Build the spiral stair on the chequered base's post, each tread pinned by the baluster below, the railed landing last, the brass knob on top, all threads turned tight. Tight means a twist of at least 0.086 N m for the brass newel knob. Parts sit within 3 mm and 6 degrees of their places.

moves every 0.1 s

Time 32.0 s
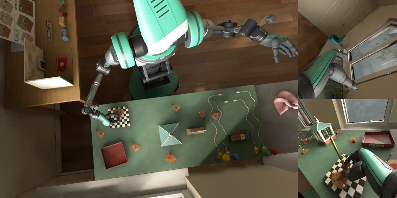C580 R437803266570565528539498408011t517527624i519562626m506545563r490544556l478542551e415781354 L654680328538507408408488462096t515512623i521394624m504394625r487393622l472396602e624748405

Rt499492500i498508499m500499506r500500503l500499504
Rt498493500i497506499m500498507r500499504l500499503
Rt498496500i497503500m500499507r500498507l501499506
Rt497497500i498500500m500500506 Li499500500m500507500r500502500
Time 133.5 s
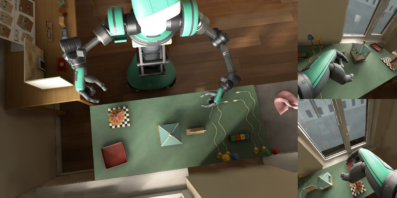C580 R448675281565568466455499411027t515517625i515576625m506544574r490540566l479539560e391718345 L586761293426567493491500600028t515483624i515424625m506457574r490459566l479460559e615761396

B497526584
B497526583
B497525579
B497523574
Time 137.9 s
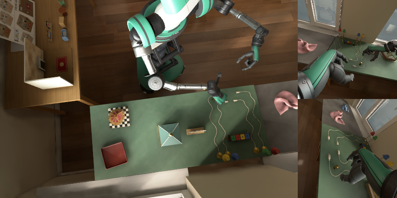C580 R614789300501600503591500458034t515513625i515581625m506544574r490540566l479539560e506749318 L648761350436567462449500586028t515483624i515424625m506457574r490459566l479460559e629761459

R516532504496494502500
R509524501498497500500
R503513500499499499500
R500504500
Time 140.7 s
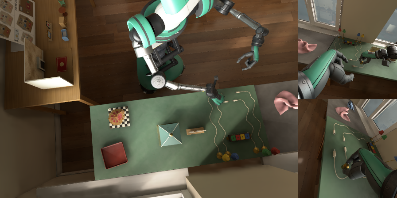C580 R616802300501600503593500462003t515533624i516558625m507544569r490540561l480539555e510754323 L648761350436567462449500586028t515483624i515424625m506457574r490459566l479460559e629761459

R484449494513500495500t502517494i502486495m500500497l500500498e479488483
R480444493517500493500t502520493i503481493m500500497r500501497l500500498e476487483
R478442493518500493500t503524491i504478491m500500497l500501498
R477441493519500492500t504527489i505474488m500500497
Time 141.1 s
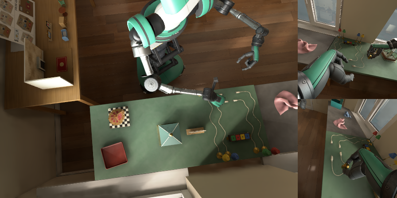C580 R610783299510597522592499462003t515533624i516559626m507544566r490541558l479539553e501750316 L648761350436567462449500586028t515483624i515424625m506457574r490459566l479460559e629761459

R476441493519499492500t504530487i506471486r499501499
R474444492519499493500t505533485i506468484m500501498l500501499
R469448491518500493500t505534484i507467483r500501499
R457465490515500494500r500501499l500501499
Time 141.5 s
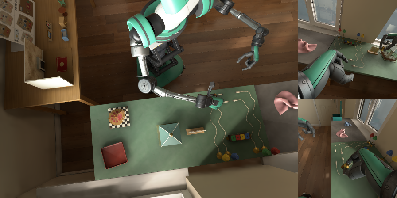C580 R597757296521586547592498462003t515534624i516558625m507545563r490542557l478541551e493747313 L648761350436567462449500586028t515483624i515424625m506457574r490459566l479460559e629761459

R445483488511500496500i507468483r500501499
R439495487509499497500e450506500
R437499487508499498500
R437500487507500498500
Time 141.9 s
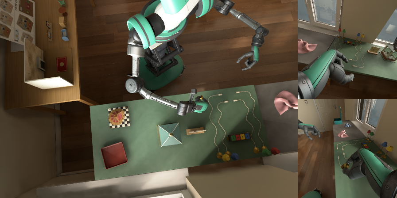C580 R576755293524579556593498462003t515534624i516558625m507545563r490542556l478541551e474749313 L648761350436567462449500586028t515483624i515424625m506457574r490459566l479460559e629761459

R437500488506500498500
R437501488506499498500
R437501487507499498500
R437501487507500498500
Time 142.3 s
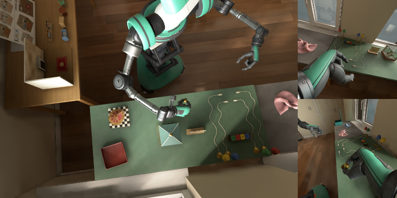C580 R548755287527573563592498462003t515534624i516558625m507545563r490542556l478541551e455749317 L648761350436567462449500586028t515483624i515424625m506457574r490459566l479460559e629761459

R438501487506500498500
R438501488504499498500
R437501488
R437500488499500501500e467480514
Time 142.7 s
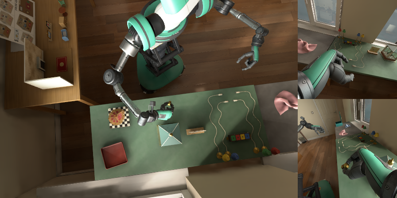C580 R523755283529570566592497462003t515534624i516558625m507545563r490542556l478541551e441746324 L648761350436567462449500586028t515483624i515424625m506457574r490459566l479460559e629761459

R437499488497500503500e468476515
R438499489495499503500e471474515
R438499489494499503500
R438499489494500503500
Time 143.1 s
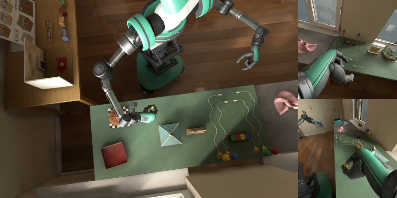C580 R498754278526575560592498462003t515534624i516558625m507545563r490542556l478541551e428735330 L648761350436567462449500586028t515483624i515424625m506457574r490459566l479460559e629761459

R438499489494500503500
R438500489494499503500
R438500489494499503500
R438500489494500503500
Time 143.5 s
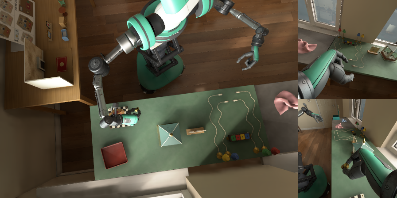C580 R473754273524581553593497462003t515534624i516558625m507545563r490542556l478541551e423730334 L648761350436567462449500586028t515483624i515424625m506457574r490459566l479460559e629761459

R439501490493500504500
R446503492487499506500
R454506495482499509500
R463508497478500510500
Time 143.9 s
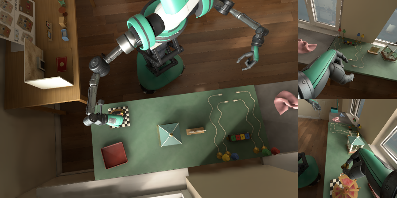C580 R452756269516592535593498463003t515534624i516558625m507545563r490542556l478541551e422735337 L648761350436567462449500586028t515483624i515424625m506457574r490459566l479460559e629761459

R469509498477500511500
R474509499478500510500
R477509499480500509500
R482512499484500507500
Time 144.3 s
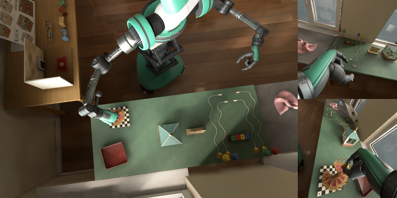C580 R442760268504600506593499463003t515534624i516558625m507545563r490542556l478541551e421746345 L648761350436567462449500586028t515483624i515424625m506457574r490459566l479460559e629761459

R487514500489500506500
R493510500494500503500
R497504500t506534483r500501500
hold
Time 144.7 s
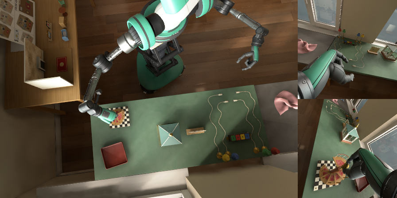C580 R439763267500600498593499463002t516534624i516558625m507545563r490543556l478541551e421750349 L648761350436567462449500586028t515483624i515424625m506457574r490459566l479460559e629761459

hold
R500503499
R499507499
R499507499
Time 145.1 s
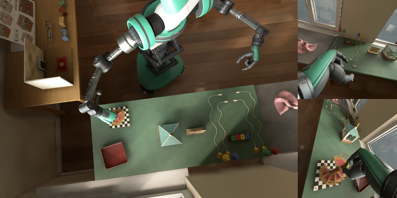C580 R439765267500600498593499463002t517535624i516559625m507545563r490543556l478541551e421751349 L648761350436567462449500586028t515483624i515424625m506457574r490459566l479460559e629761459

R499505499
hold
Rt502526489i505474488l500501500
Rt500518494i503481493m500500499r500501499l500501499
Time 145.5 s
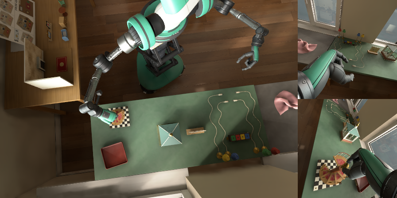C580 R439766267500600498593499463002t517534624i516559625m507545563r490543556l478542551e422751349 L648761350436567462449500586028t515483624i515424625m506457574r490459566l479460559e629761459

Rt500515495i503484494
hold
R499500501l500500501
hold
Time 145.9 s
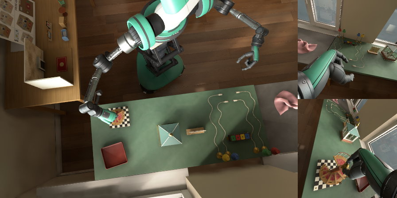C580 R438766267500600498593499463004t516533624i516559626m507545562r490544555l478542550e422751349 L648761350436567462449500586028t515483624i515424625m506457574r490459566l479460559e629761459

R499502500
R500504500
R500506500
R500506500
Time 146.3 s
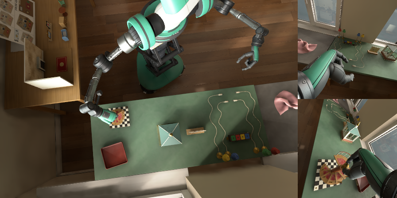C580 R438768267500600498593499463004t516533624i516559626m507545562r490544555l477542551e422752349 L648761350436567462449500586028t515483624i515424625m506457574r490459566l479460559e629761459

R500505500
R500506500t501518494i502483493m500500501r500499500
R500500500t502523491i504478490
Rt502524491
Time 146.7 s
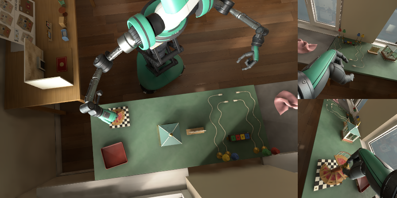C580 R438768267500600498593499463003t516534624i516558625m507545563r490543555l477542551e422752349 L648761350436567462449500586028t515483624i515424625m506457574r490459566l479460559e629761459

hold
hold
hold
hold
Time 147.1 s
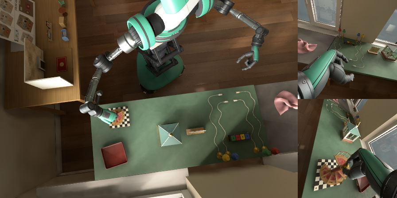C580 R438768267500600498593499463003t516534624i516558625m507545563r490543555l477542551e422752349 L648761350436567462449500586028t515483624i515424625m506457574r490459566l479460559e629761459

R500500500500502500500t501517494i502485494
R499500500500506500500t501516495
R499500501500511500500
R500501501500516500500
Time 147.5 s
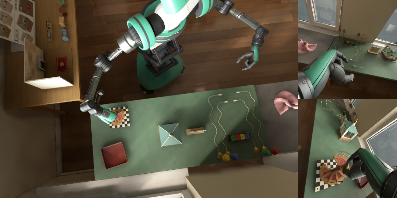C580 R438768267500600498588499453003t516533624i516559625m507545563r490543555l477542551e422754351 L648761350436567462449500586028t515483624i515424625m506457574r490459566l479460559e629761459

R500501501500519500500
R500501500500520500500t502518494i503484494
R500500500500520500500t502522492i503480492
R499500500500519500500t503525490i504477490
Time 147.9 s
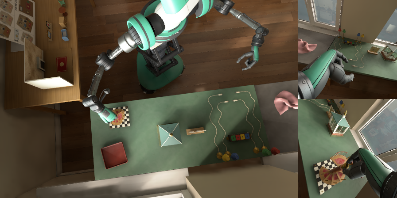C580 R438768267500600499572499431003t516534624i516558625m507545563r490543555l477542551e423758355 L648761350436567462449500586028t515483624i515424625m506457574r490459566l479460559e629761459

R499501501500519500500t502520493i503482493
R500501501500520500500t502516495i503485495
R500500501500520500500t502519493i503481493
R500500500500520500500t502523491i504478490
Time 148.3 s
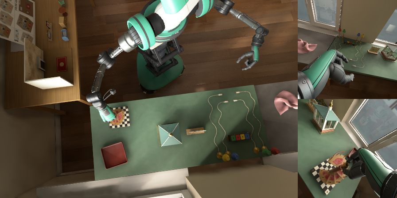C580 R438768267500600499550499413003t516534624i517559626m507545563r490543555l477542551e424762359 L648761350436567462449500586028t515483624i515424625m506457574r490459566l479460559e629761459

R500500500500518500500i503477490
R500501501500515501500t502515495i501484494
R500500501500511501500t504515495i498485494
R500500500500506500500t507514495
